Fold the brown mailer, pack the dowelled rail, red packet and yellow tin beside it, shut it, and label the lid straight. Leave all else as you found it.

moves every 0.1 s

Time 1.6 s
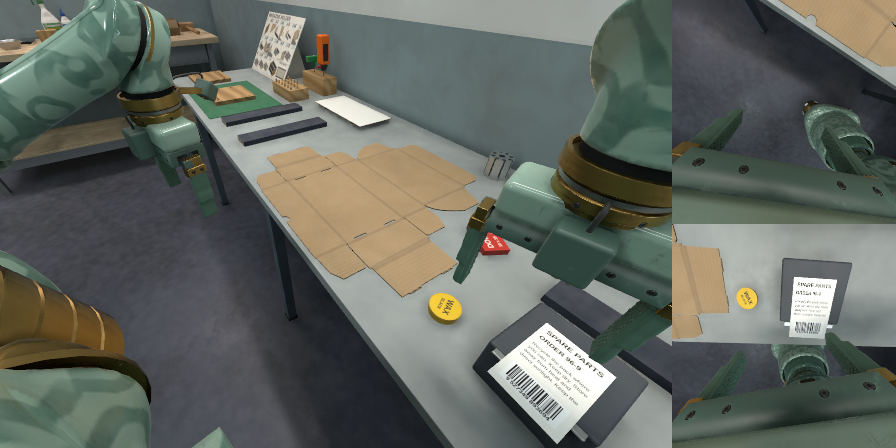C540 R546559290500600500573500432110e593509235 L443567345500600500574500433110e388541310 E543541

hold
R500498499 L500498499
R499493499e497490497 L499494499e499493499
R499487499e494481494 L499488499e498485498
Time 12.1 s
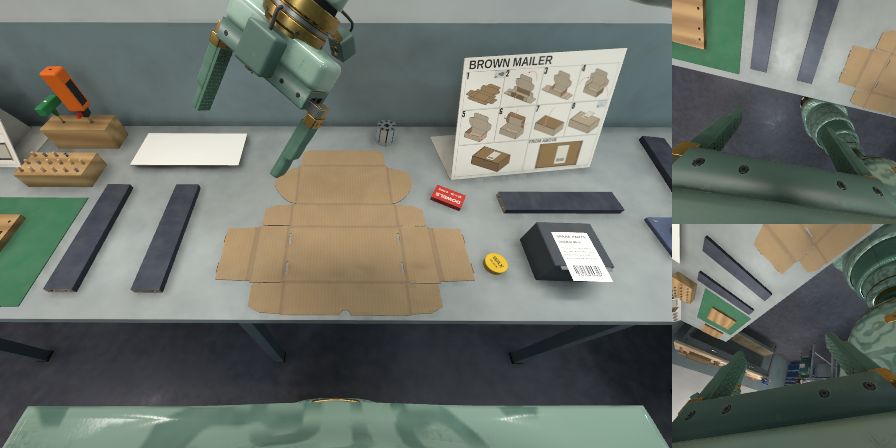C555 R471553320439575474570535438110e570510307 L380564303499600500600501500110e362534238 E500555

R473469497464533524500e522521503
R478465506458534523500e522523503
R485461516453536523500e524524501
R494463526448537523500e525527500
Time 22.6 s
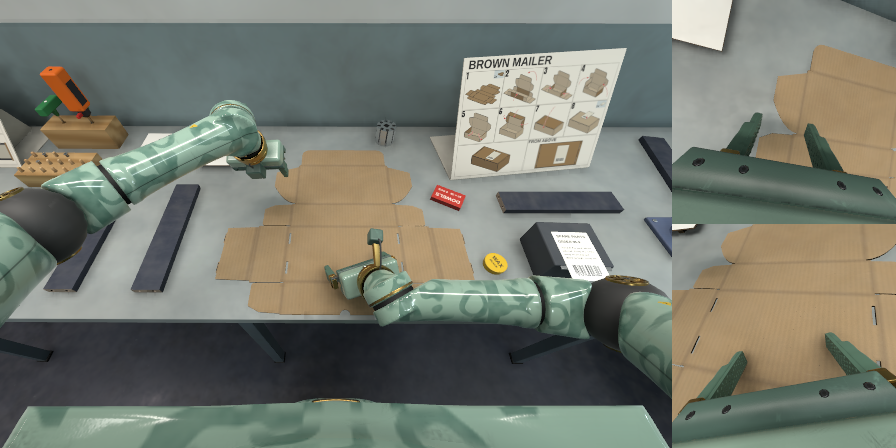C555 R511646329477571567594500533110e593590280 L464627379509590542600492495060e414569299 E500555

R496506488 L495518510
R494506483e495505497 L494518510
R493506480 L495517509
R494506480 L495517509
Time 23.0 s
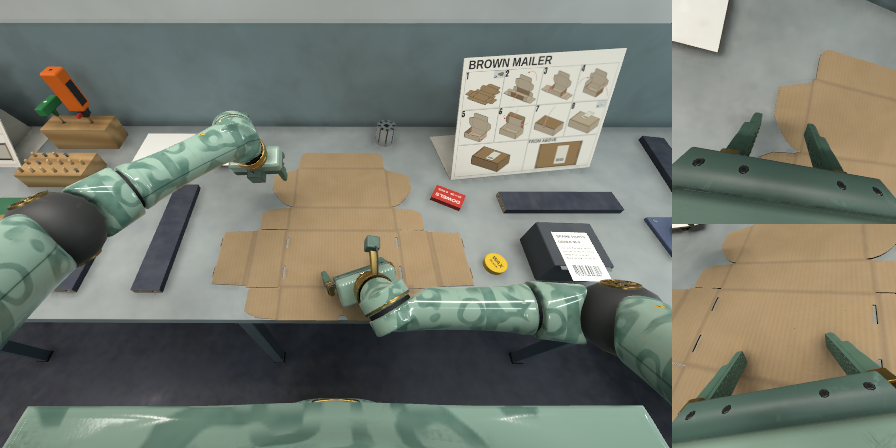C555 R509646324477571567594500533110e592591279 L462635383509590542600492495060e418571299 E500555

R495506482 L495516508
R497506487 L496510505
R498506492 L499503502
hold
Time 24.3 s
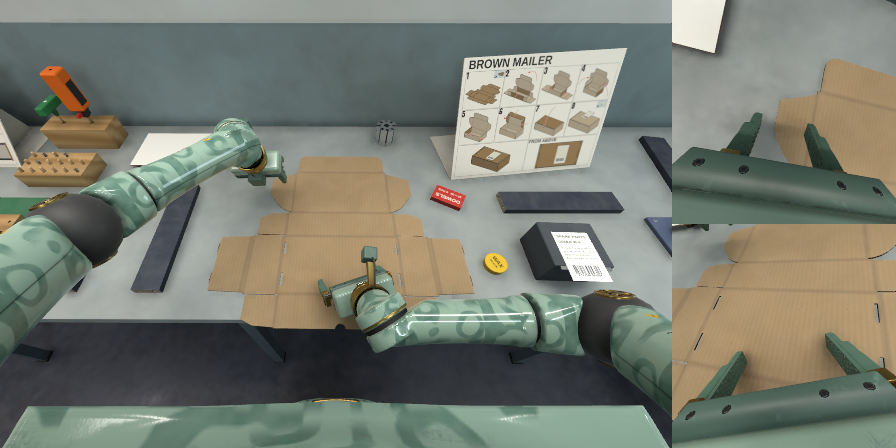C555 R508646320477570567594500533110e591593277 L460639385509590542600492495060e422572300 E500555

R500509497 L504508500500500501500
R500511497 L508515501500500502500
L508516500
L503511501
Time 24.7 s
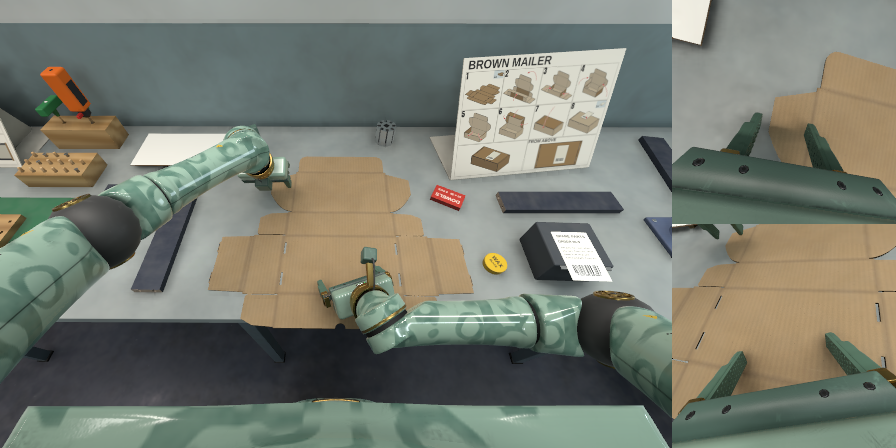C555 R507647320476570568594500533110e591594277 L463644386508590542600494495060e427573301 E500555

R501511498 L500508500
L501507500
L501508500
L500507501
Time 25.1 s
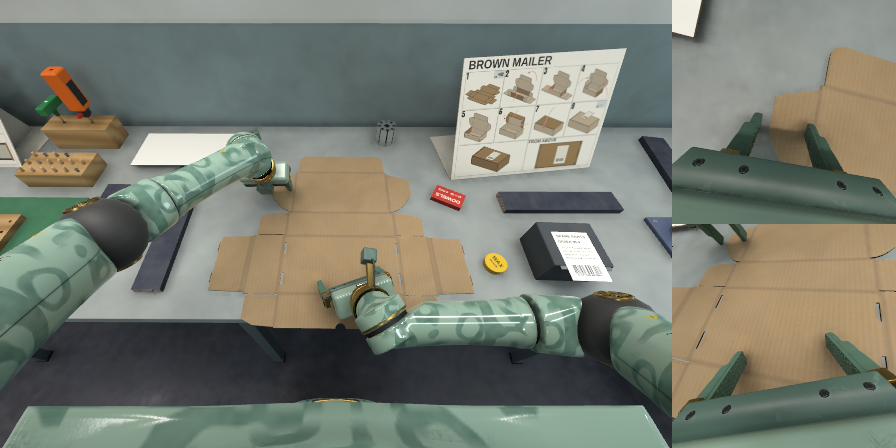C555 R507647320476570568594500533110e591594277 L463647386508590542600494495060e429574301 E500555

L499505501
hold
hold
L503502500
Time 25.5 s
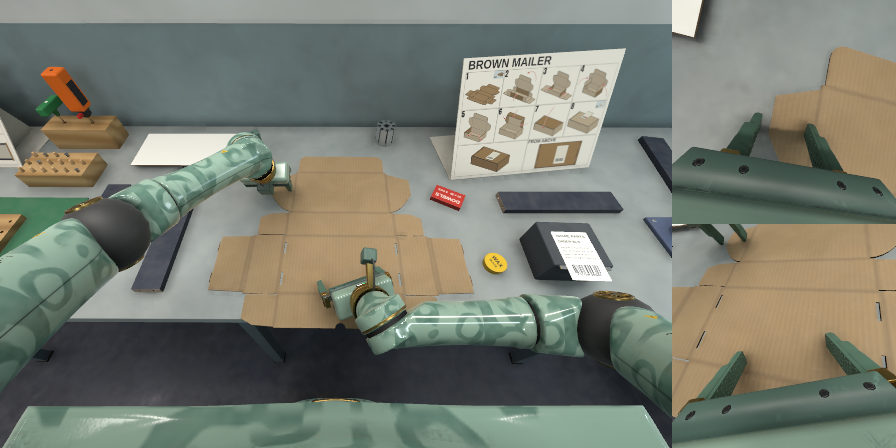C555 R507647320476570568594500533110e591594277 L463647386507590542600494495059e430574301 E500555

L507500499
L510500499
L510500500
L506499501
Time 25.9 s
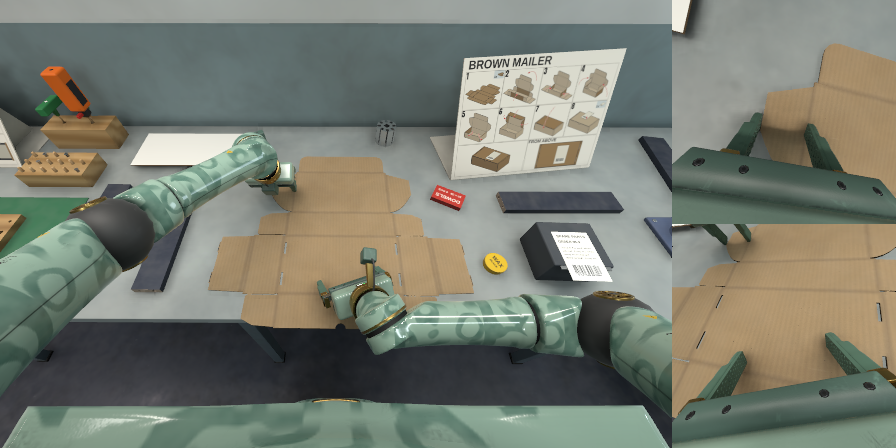C555 R507646320476570568594500533110e591594277 L466647385507590542600494495060e431575301 E500555

L503497501500500500500
L503494501500498504500
L504491502500496508500
L505488502500495510500
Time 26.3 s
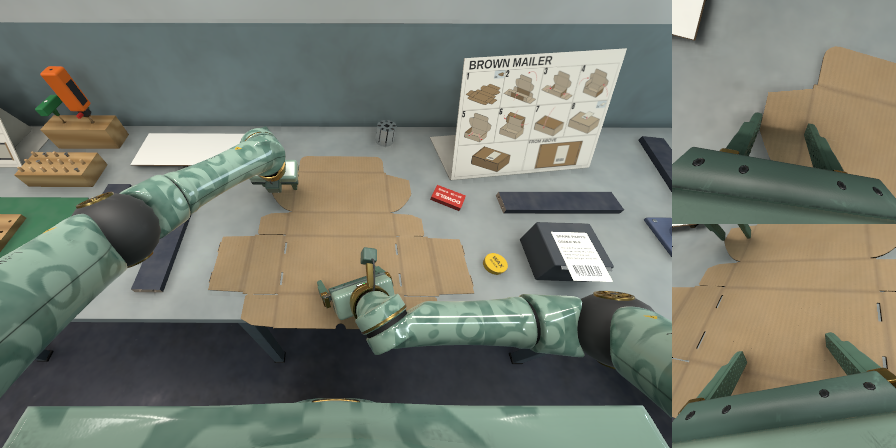C555 R507646320476570568594500533110e591594277 L467645385498591542600502499060e433574302 E500555

L505487502500496509500
L498493501500500500500
L490501500500504491500
L486509500500505489500
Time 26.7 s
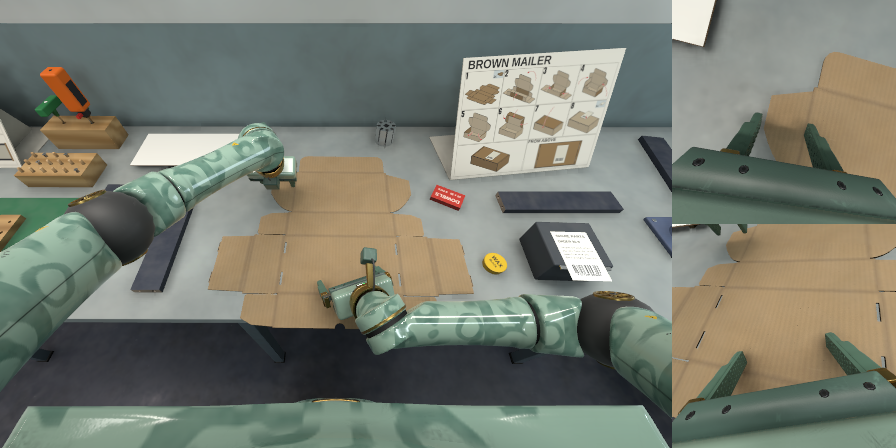C555 R507647320476570568594500533110e591594277 L464643385501591542600500498060e431573302 E500555

L492512500500504491500
L499510500
L502507500
L506504501
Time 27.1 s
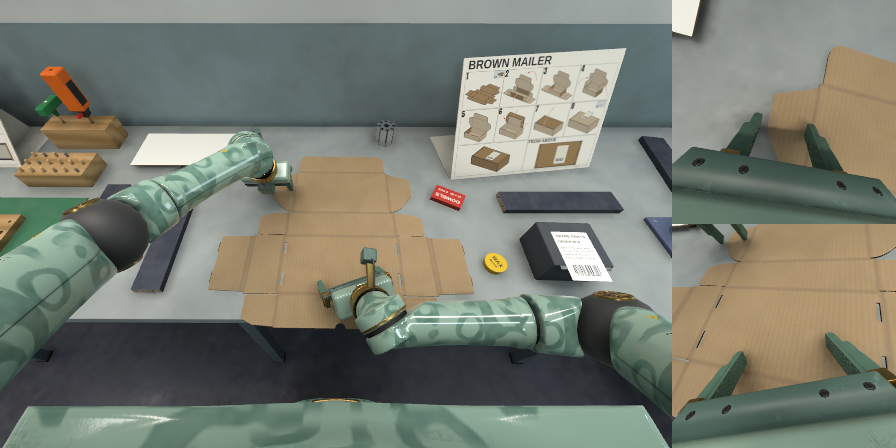C555 R507647320476570568594500533110e591594277 L464647385507590542600494495060e429575300 E500555

L509502501500501499500
L508497500500502497500
L504492500500502495500e489497500
L502487500500503494500
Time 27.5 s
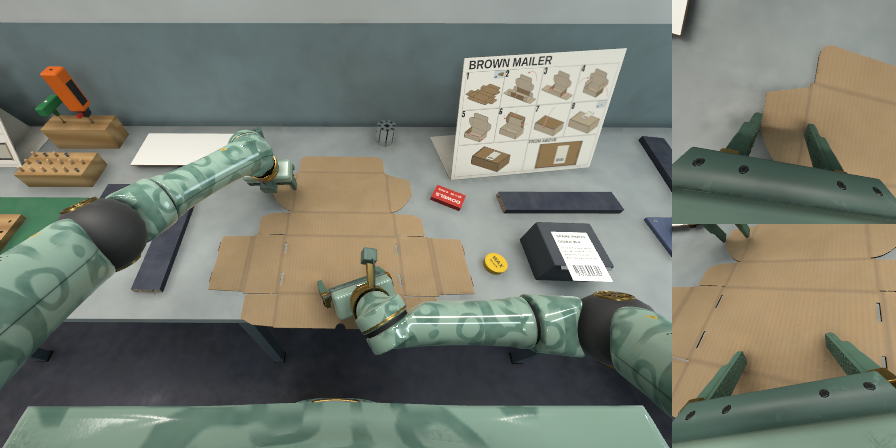C555 R507646320476570567594500533110e591594277 L467645385513590542599489493060e429574300 E500555

L504484500500503494500
L505483500500502496500
L506484501499500497500
L504486501500499493500
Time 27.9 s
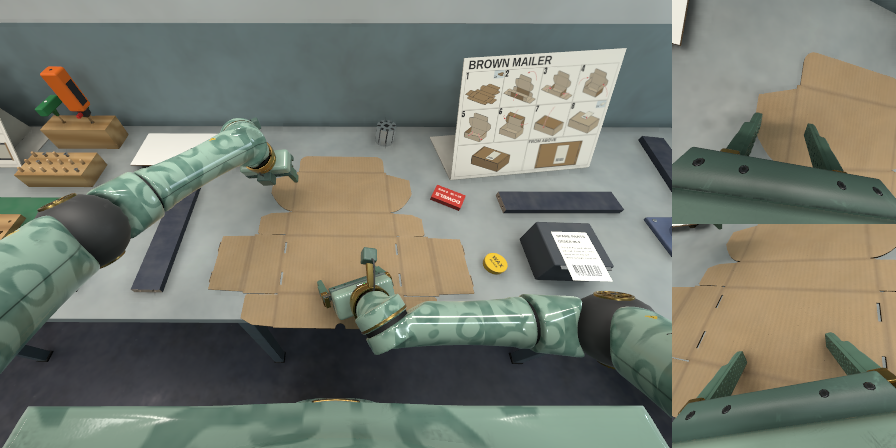C555 R507646320476570568594500533110e591594277 L469637385519589541598483491060e424573301 E500555

L502489502501497488490
L499491502502496484500
L499494502503496482480
L498498502503496481500
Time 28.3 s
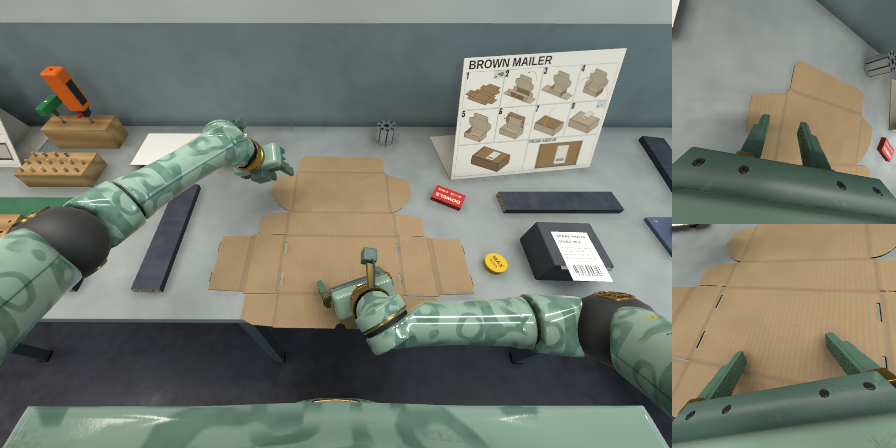C555 R507646320476570567594500533110e591594277 L469634385537581545592461495040e418575297 E500555

L497503501503496481490
L499507501503496482500
L500511501502497483492
L497512505500498486500
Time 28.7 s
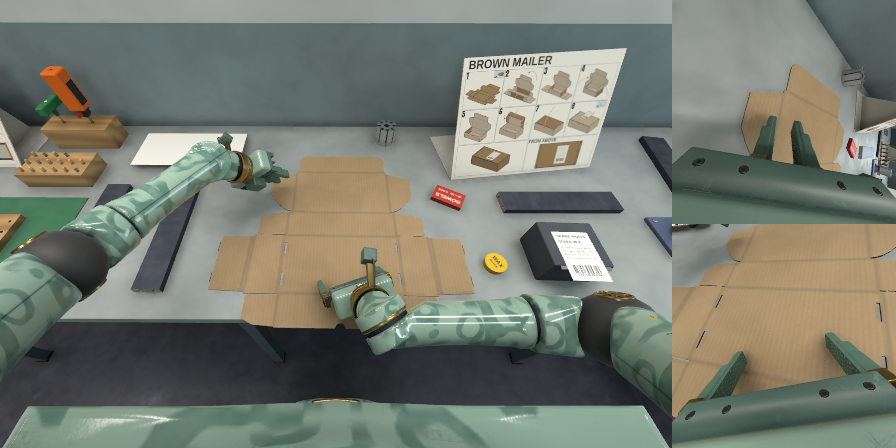C555 R507646320476570567594500533110e591594277 L468637386554569549579439498022e415580292 E500555

L493511508499500489500
L494507506
L498503502500500498500
hold
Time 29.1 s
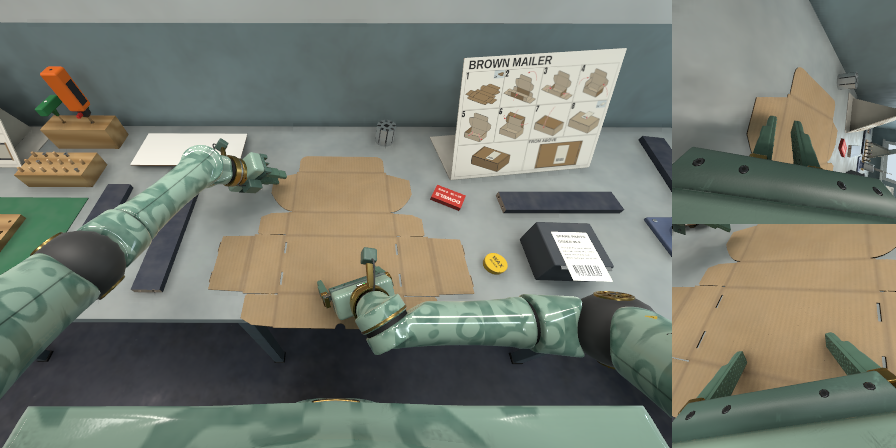C555 R507646320476570567594500533110e591594277 L466639387559565549574433499022e420582293 E500555

L500501501500500500478
hold
hold
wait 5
L500501501
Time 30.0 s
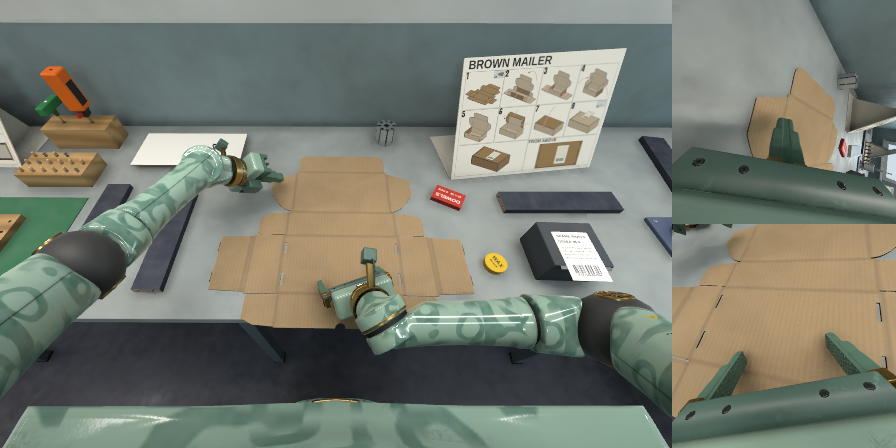C555 R507646320476570568594500533110e591594277 L466639388559565549574433499000e420582293 E500555

hold
hold
hold
L496493498500502511528
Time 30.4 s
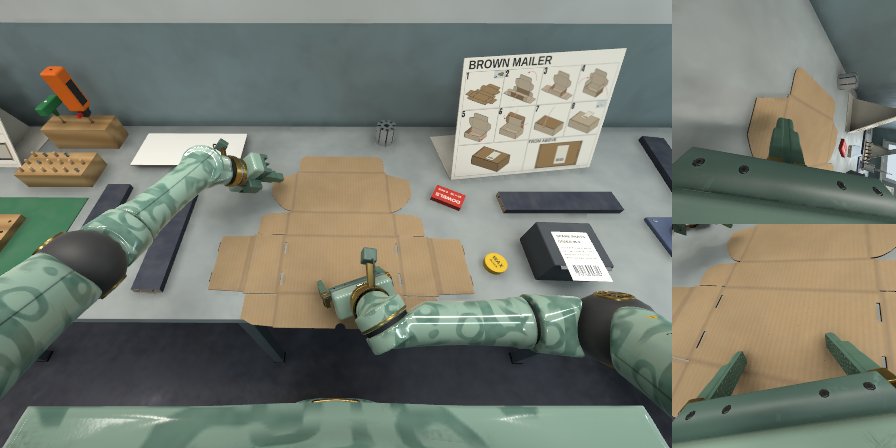C555 R507646320476570568594500533110e591594277 L466640387558566548575434499000e420582293 E500555

L493488496499504522540
L493491495498504528538
L494500496497503529521e501479514
L497510498496503530500e517483517
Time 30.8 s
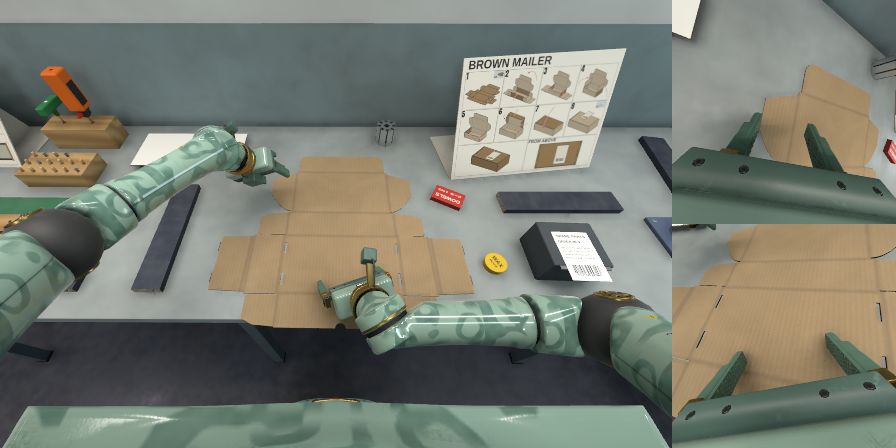C555 R507647320476570568594500533110e591594277 L463637386530584545595469495060e416575297 E500555

L498515500496503529500
L499511500497502519500
L500504500498501508500
hold
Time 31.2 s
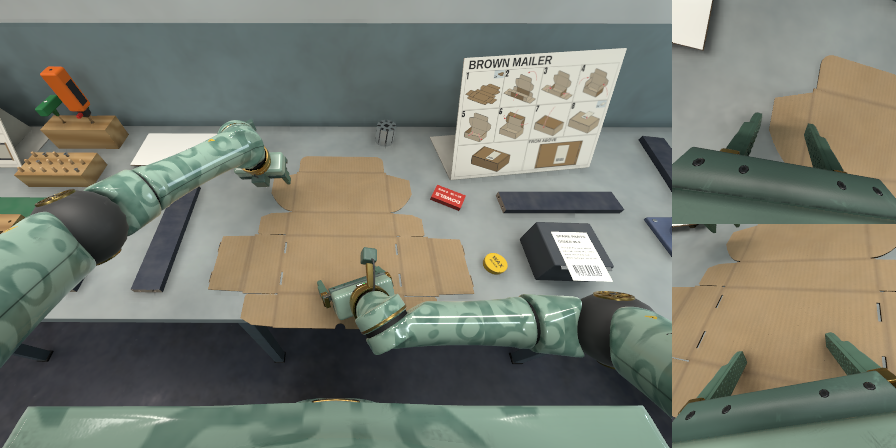C555 R507646320476570568594500533110e591594277 L463641385511590542599491493060e424571301 E500555

hold
R501512499 L500509500500499502500
R501513499 L500516500500499503500
L500516500500499503500
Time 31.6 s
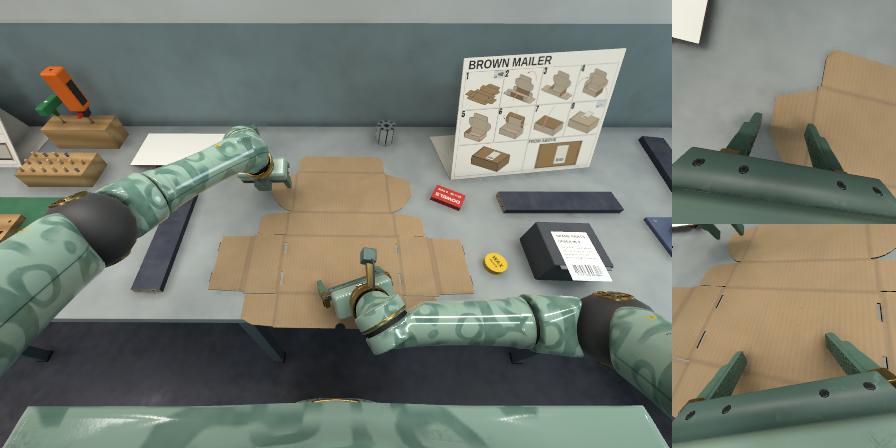C555 R507646320476570568594500533110e591594277 L463645385508591542600493494060e426573301 E500555

R502514499 L500510501
L500508501
L501507501
L501505501
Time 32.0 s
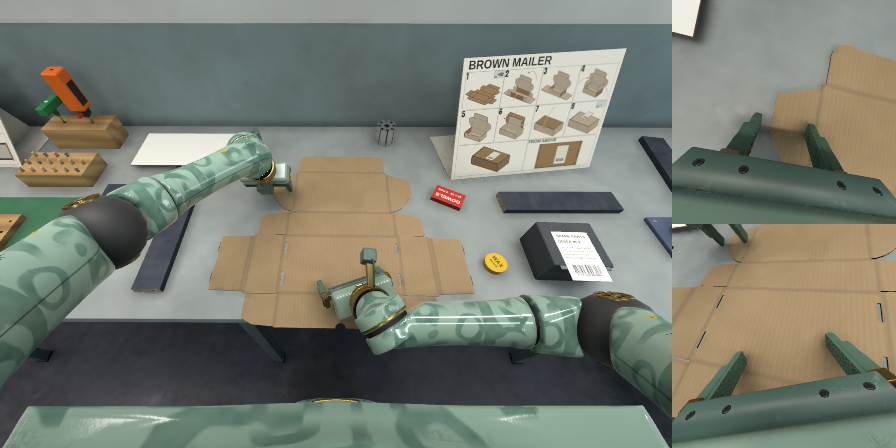C555 R507646320476569568594500533110e591594277 L463647386507591542600494495060e429574301 E500555

hold
hold
L505502501
L509501500
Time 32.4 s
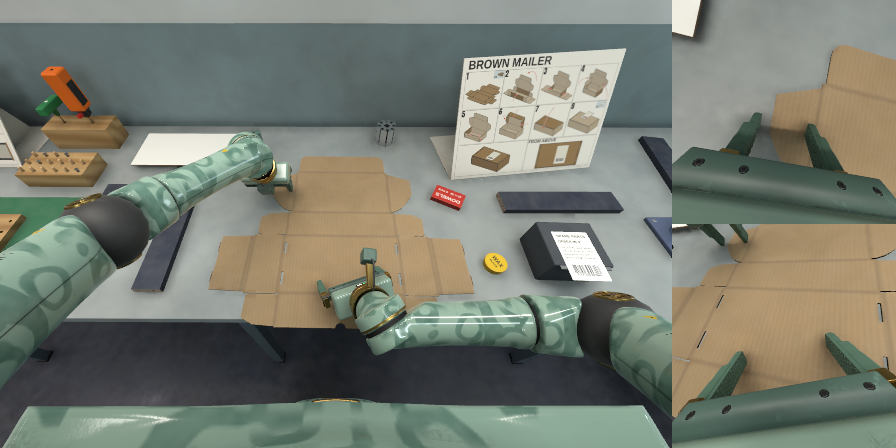C555 R507646320476569568594500534110e591594277 L464647385507591542600495495060e430574301 E500555

L513501500
L512501501
L508500501
L504499501
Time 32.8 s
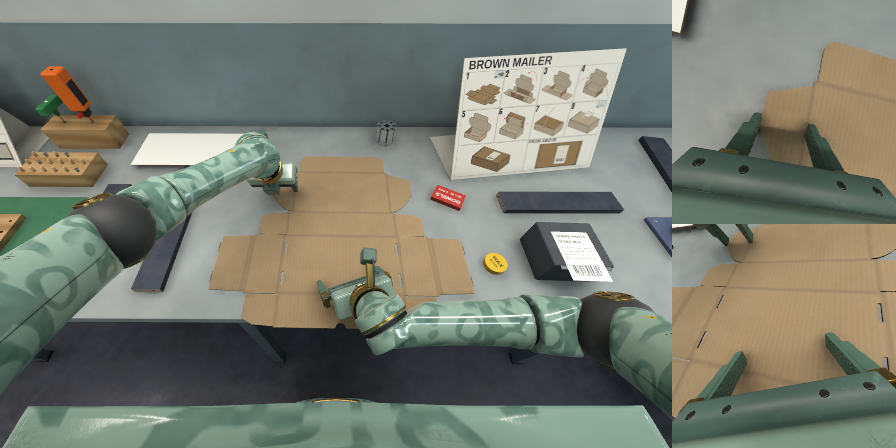C555 R507646320476569568594500534110e591594277 L467647385507591542600495495061e432574302 E500555

L504495502500498503500
L505491502500496507500
L507487502500495510500
L507488502500496509500
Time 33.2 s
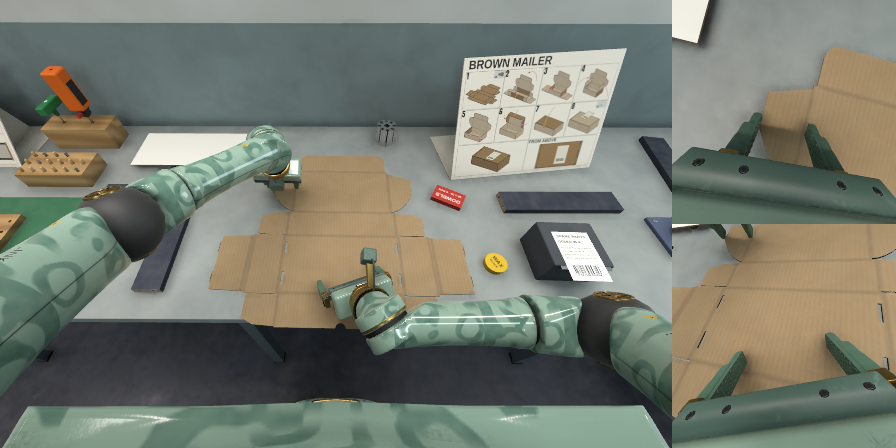C555 R507646320476569568594500533110e591594276 L468643386494590542600506500061e435572303 E500555

L499494501500500500500
L490502499500504490500
L487509499500505488500
L491511501500504491500
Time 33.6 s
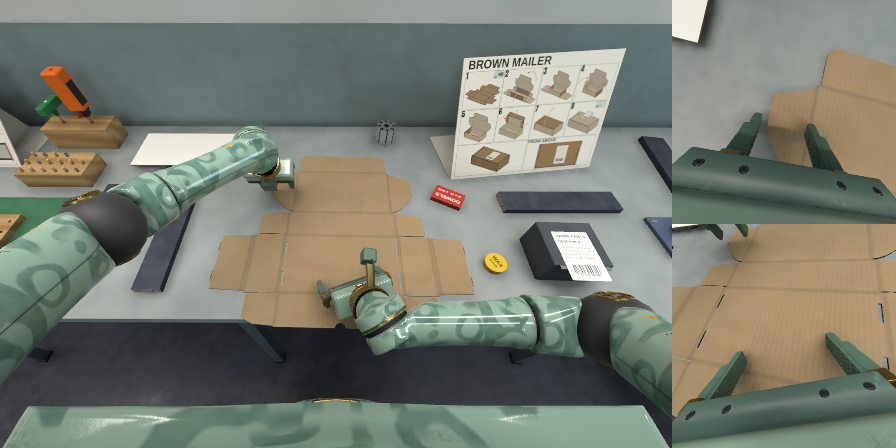C555 R507646320476569568594500534110e591594277 L465645385505591542600496496060e430573302 E500555

L498510501
L502507501
L507505500
L509503500
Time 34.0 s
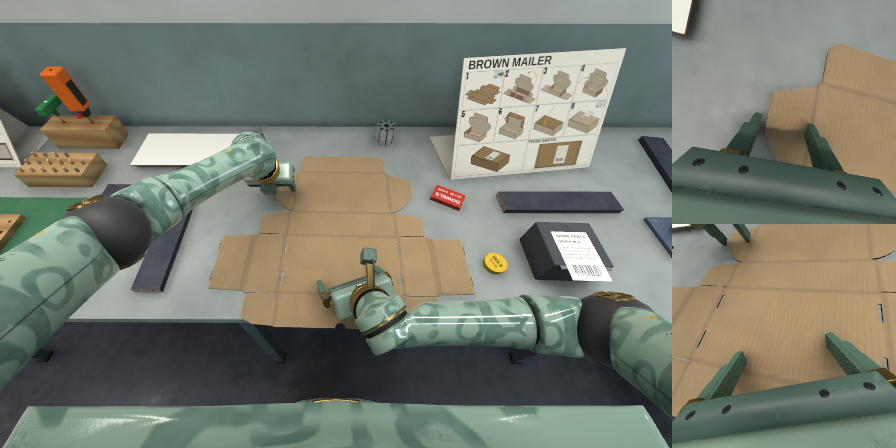C555 R507646320476569568594500533110e591594277 L466647385508590542600494495060e430574301 E500555

L507498500500501497500
L504493501500503494500
L502488501500503493500
L504484501500503494500
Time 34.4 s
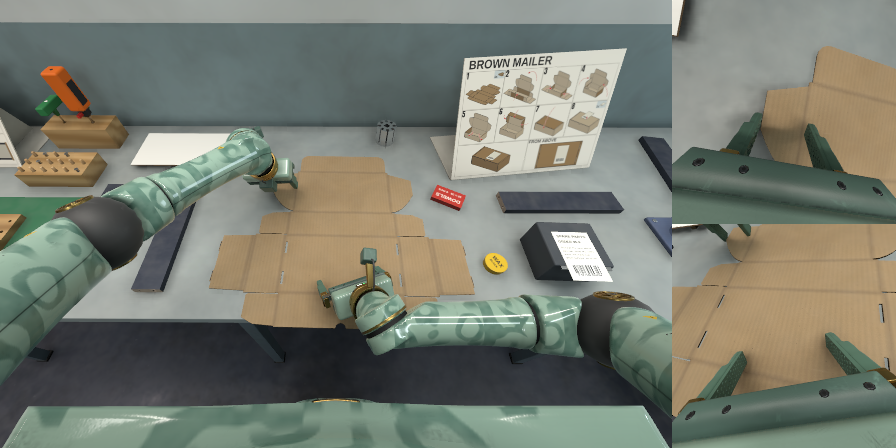C555 R507646320476569568594500534110e591594277 L468643385515590542599487492060e428574301 E500555

L506483500500502496500
L508483501500501497500e492492502
L507485502501499493500
L504488502501498488489
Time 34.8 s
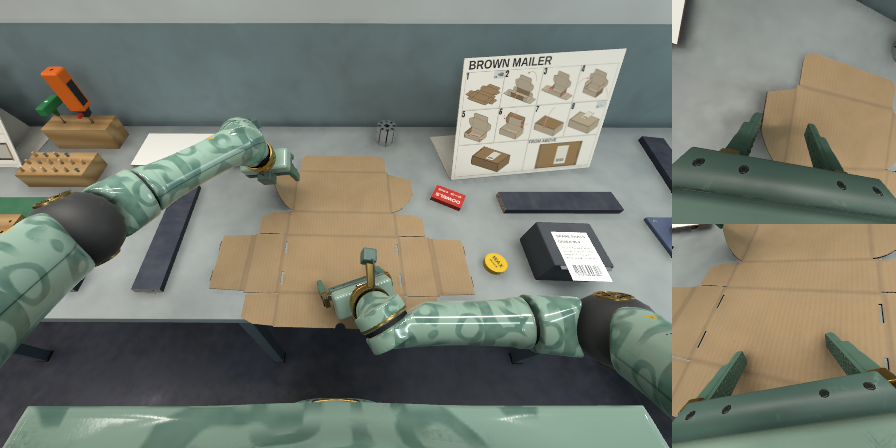C555 R507647320476569568594500534110e591594277 L469637385522588542597479492060e423572301 E500555

L501491502502497484500
L500493502503496482481
L499498502503496481500
L499503502502496481489
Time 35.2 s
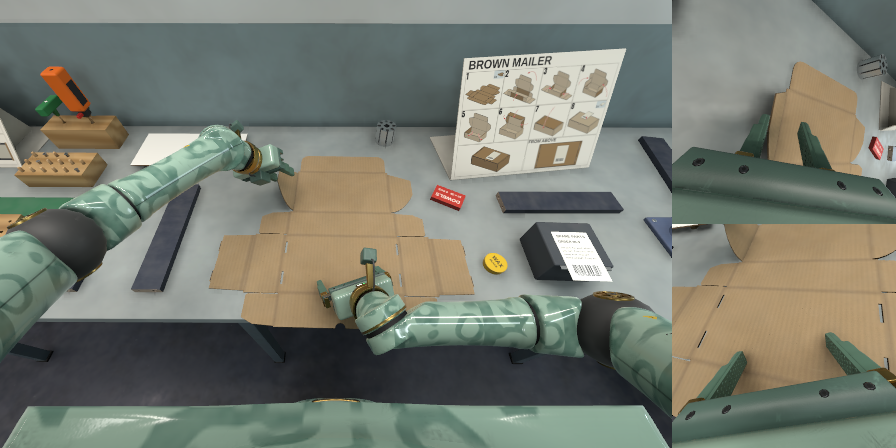C555 R507647320476569568594500534110e591594277 L469635385542578546589455496030e416575297 E500555

L499508502502496481500
L500511502502496482492
L497512505501498486500
L494511507499500489500
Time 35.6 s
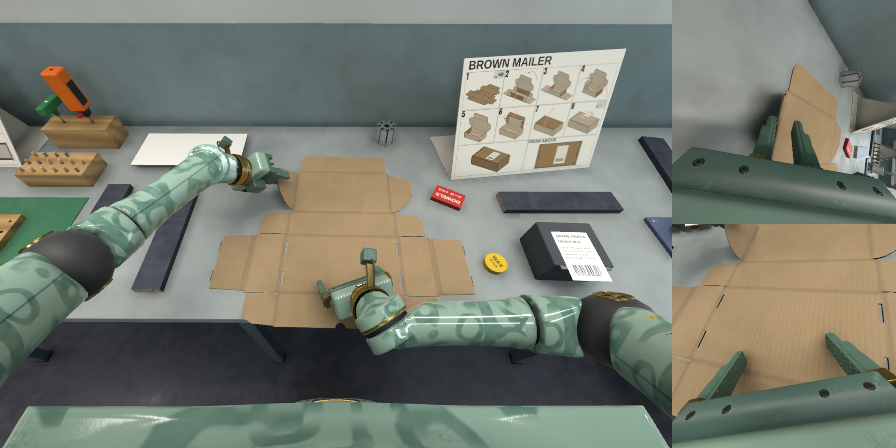C555 R507647320476569568594500534110e591594277 L468639387556566549577436498022e417581293 E500555

L495507506
L498504503500500498500
hold
L500501501500500500478
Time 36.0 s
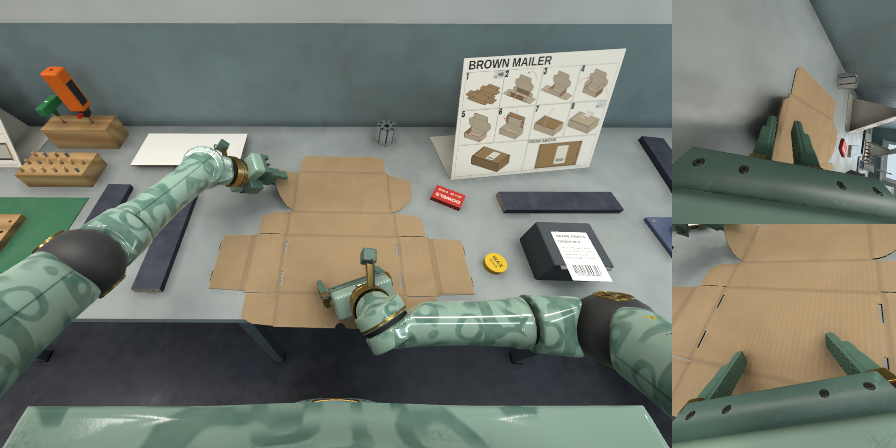C555 R507647320476569568594500533110e591594277 L467640388559564549574433499022e420581294 E500555

hold
hold
hold
hold
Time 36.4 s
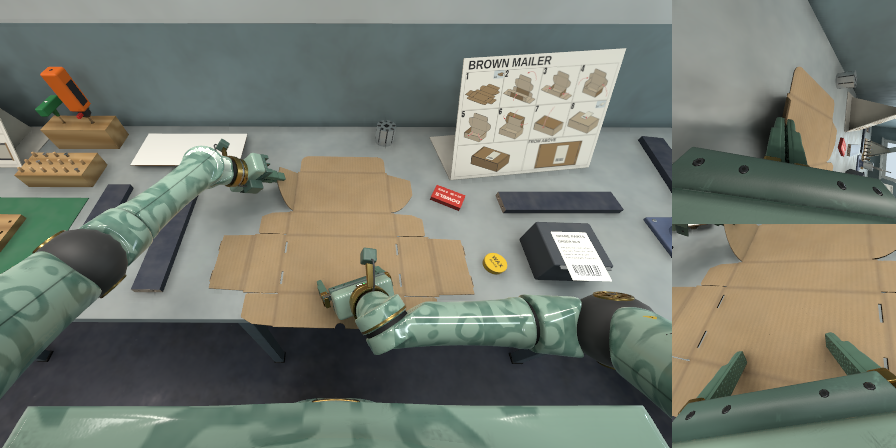C555 R507647320476569568594500533110e591594277 L467640388560564549574433498002e420581294 E500555

hold
L499484494512504497500
L498465486524509493500
L496455476527517490500
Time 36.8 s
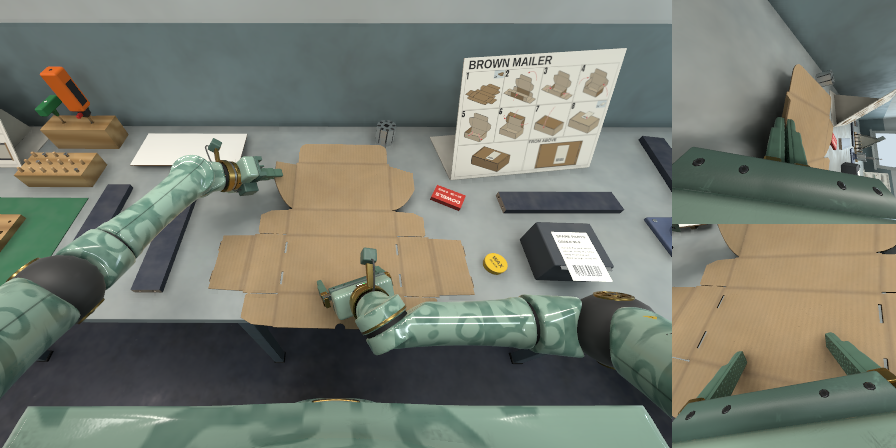C555 R507646320476569568594500534110e591594276 L467631384567548557569431478002e413586287 E500555

L496457471524524491500
L497462468521529496500
L497468467520531501500
L497474466520531505500e486491500
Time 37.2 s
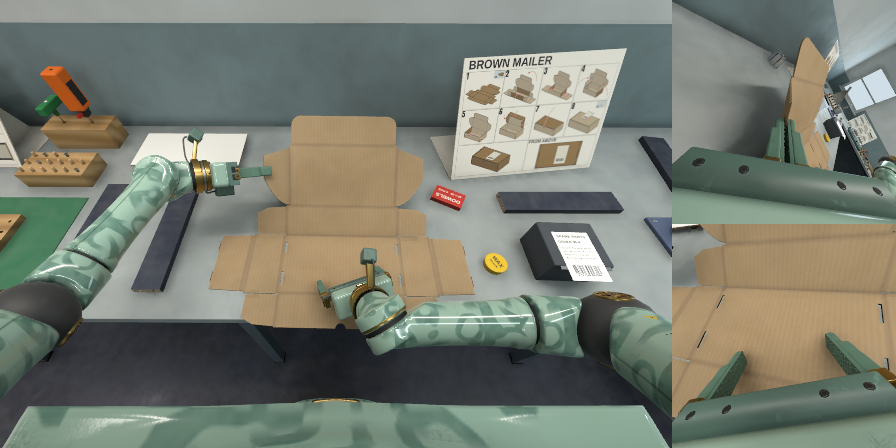C555 R507646320476569568594500533110e591594276 L465617370587531538549441435003e407589279 E500555

L498479465520529507500
L498483465522528510500
L498487466523527511500
L499491467524525512500
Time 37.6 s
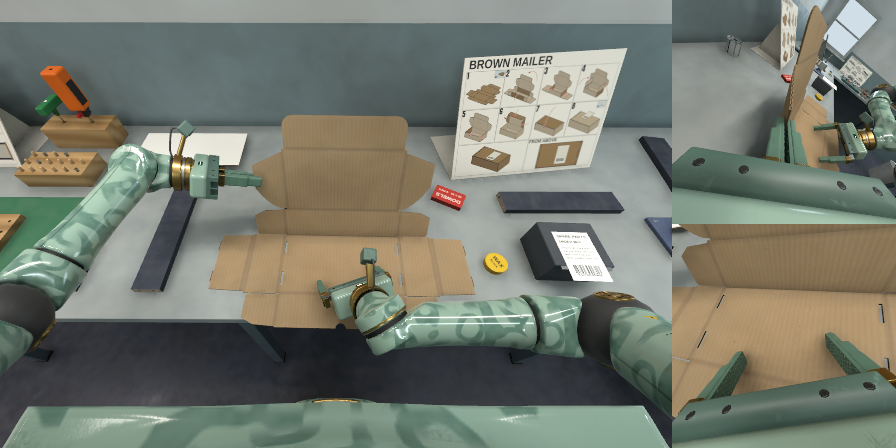C555 R507646320476569568594500533110e591594276 L463611356593535515526472407002e401587277 E500555

L499494467525523513500
L500497468526521514500
L500500470526520515500
L501502472526520515500
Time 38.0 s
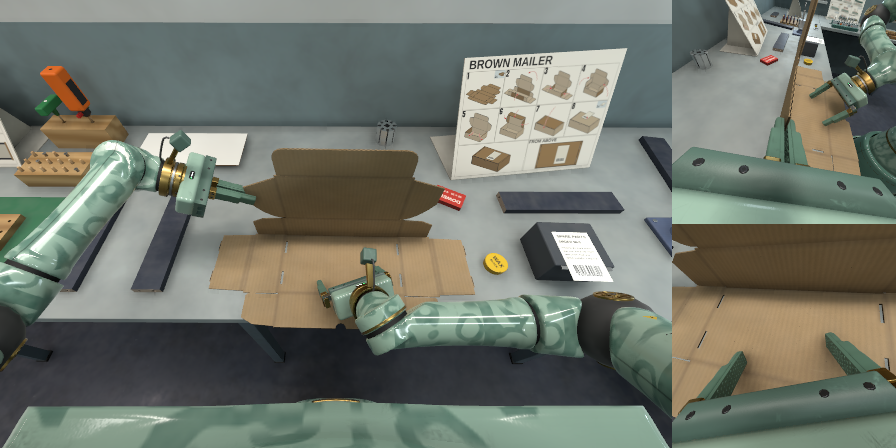C555 R507646320476569568594500534110e591594276 L462611343588548506500513401002e395586271 E500555

L501503474526520515500
L502505475526518515500
L503507475527517516500
L504509475527515517500
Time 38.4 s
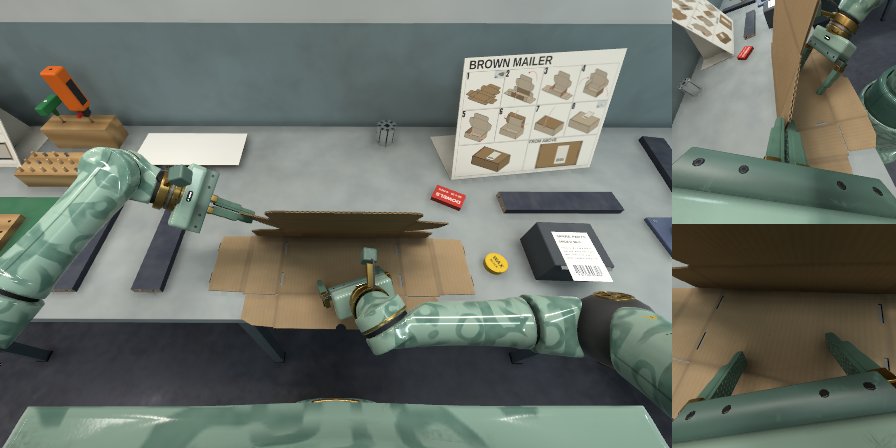C555 R507646320476569568594500534110e591594277 L462613333578563507470547417002e391587264 E500555

L504511476526513517500
L504512478525511516500
L504512481523508515500
L503509489514504511500
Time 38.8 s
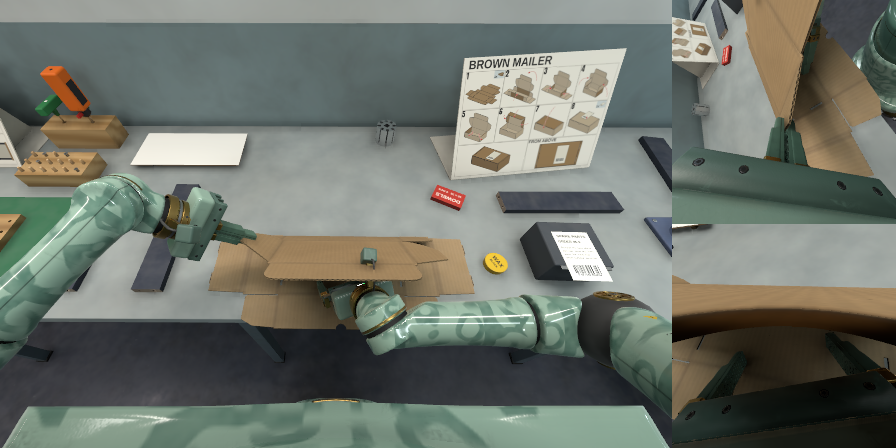C555 R507646320476569568594500534110e591594277 L463617324566572520447564444002e388589254 E500555

L502503499502500504500
L501495514486497497500
L501488526473495492500
L501486533468493490500
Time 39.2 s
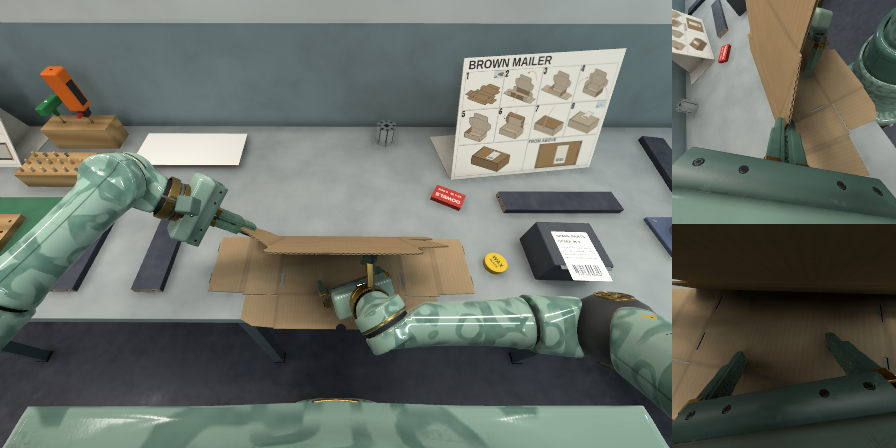C555 R507646320476569568594500533110e591594277 L462614330570572505453551428002e388586262 E500555

L502487534468492488500
L502491533468490486500
L503493532469488485500
L503496531470486485500
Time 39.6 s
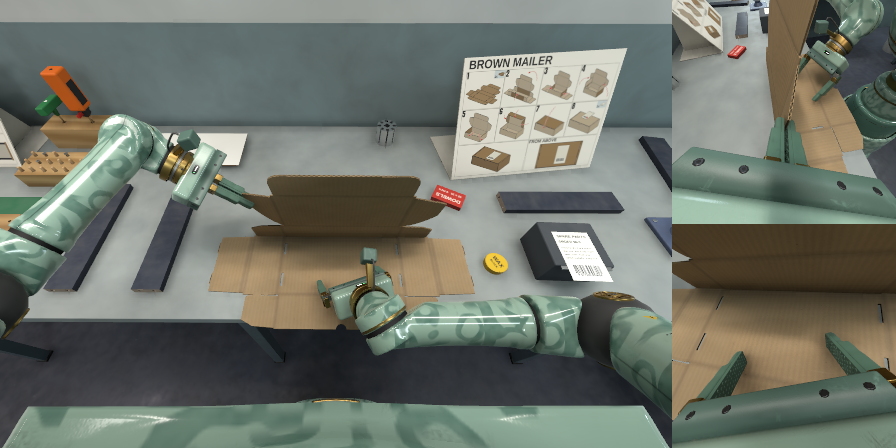C555 R507646320476569568594500533110e591594276 L462611343581557487471519406002e396580279 E500555

L504498531471483486500
L504500531471480488500
L505502531472479489500
L505504531472477490500
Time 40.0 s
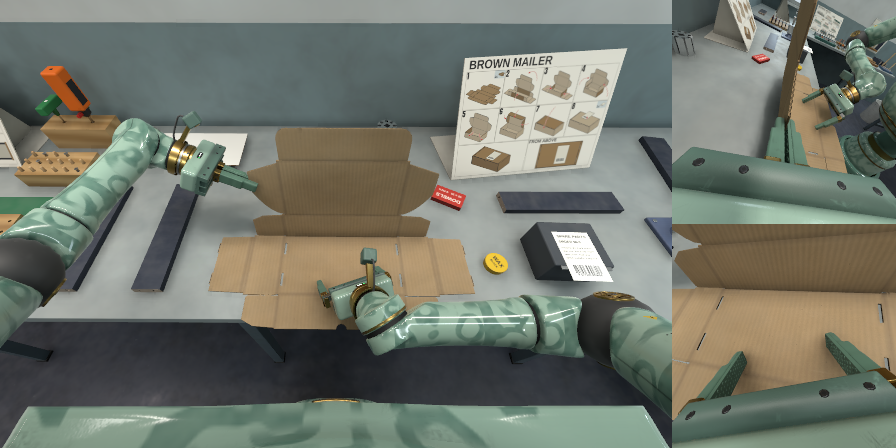C555 R507646320476569568594500533110e591594277 L462611355591540490498480402002e405578288 E500555

R503511499496499498495 L506505529474477492528e520504508
R503501501495495496500 L506504519483485495500e514505504
R503489504493489493485 L500503508493494498518e505503500
R502487509492479489500e509467531 L484497501500499501500e493497498
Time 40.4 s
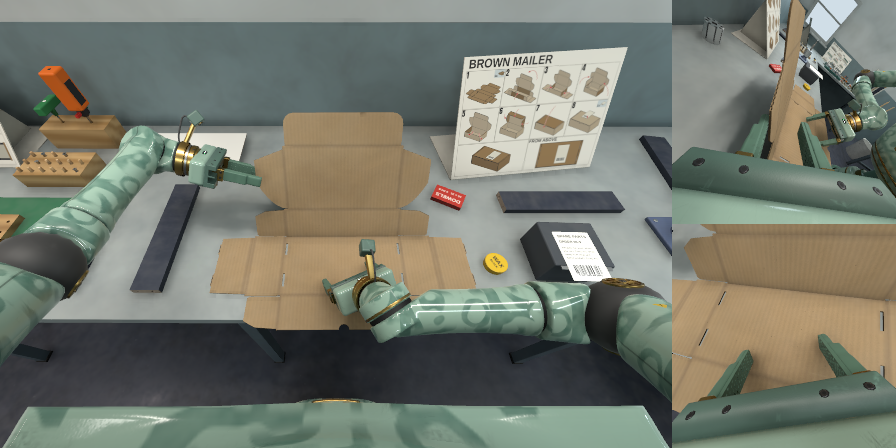C555 R507643320474575560590497544091e592590279 L462612361594534499513461409040e410579290 E500555

R501491511490472487487 L470495496503502505506
R501497512489469485500 L470504489506507511500
R503499512489468485487 L478516484509511517507
R503498512488467485500 L484524480511514522500
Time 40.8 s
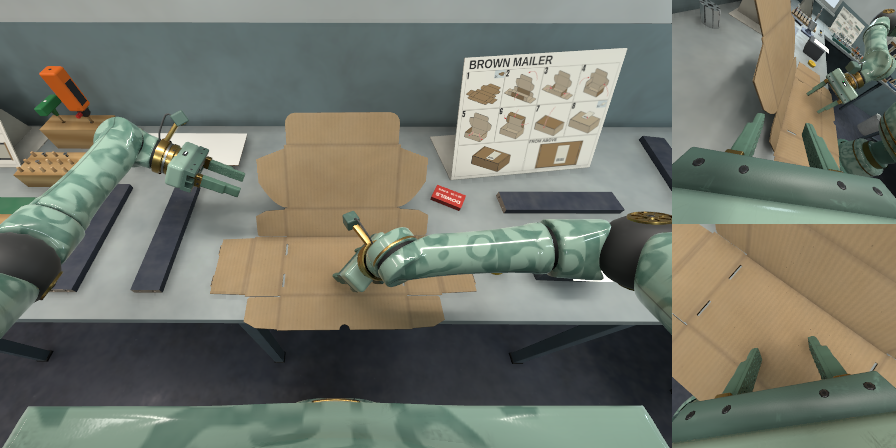C555 R508643326469588535561489579065e593574293 L451616356585551493508473404053e404576289 E500555

R504498512488468485487 L486528478513516524506
R504497512489468485500 L486529478513516525500
R505498512489469486491 L486527480512515524500
R504505511490473488500 L491516488508510515500
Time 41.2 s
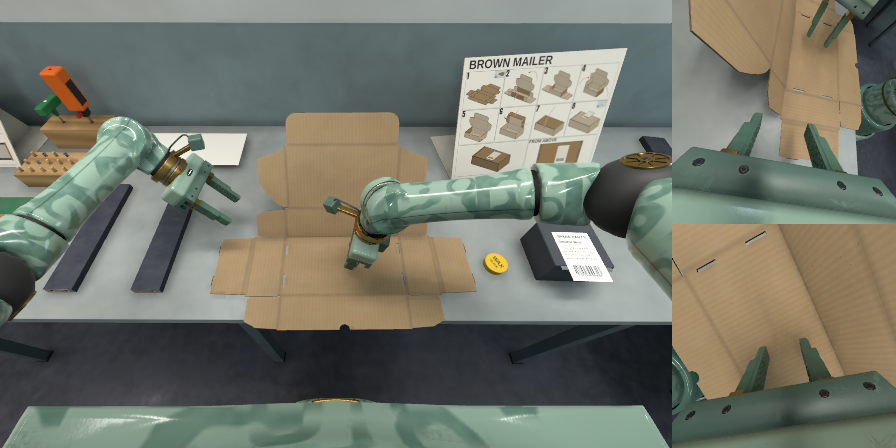C555 R510643331479597509518495598043e585560303 L445627348561578489492492401059e398577283 E500555

R503512508492478491500
R502513504496487494500
R501510501
R500508499
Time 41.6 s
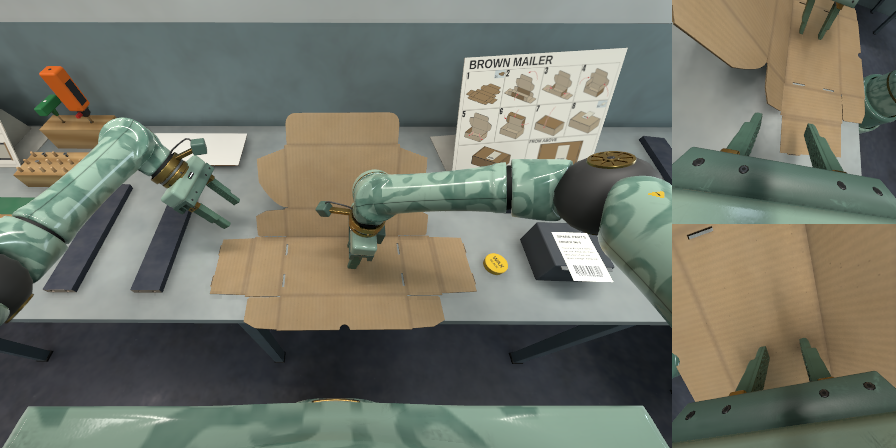C555 R511647333485599500503500600043e578561305 L445627348560579489491493401059e397577283 E500555

R500506499
R500505500
hold
hold
R500507500 L505514500499499503500
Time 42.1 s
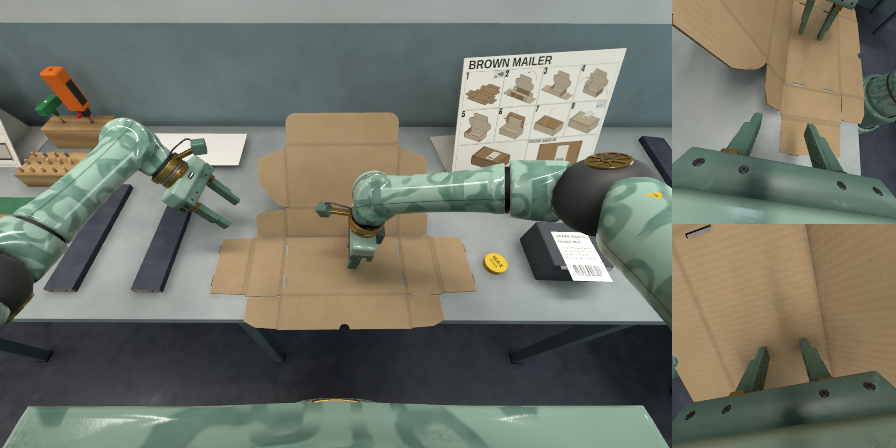C555 R511648333486599501503500600043e578562305 L445627348560579489491493401059e397578283 E500555

R500508500 L510527500499498505500
R500509500 L512533499500498505500
L512530500500498504500
L516522500
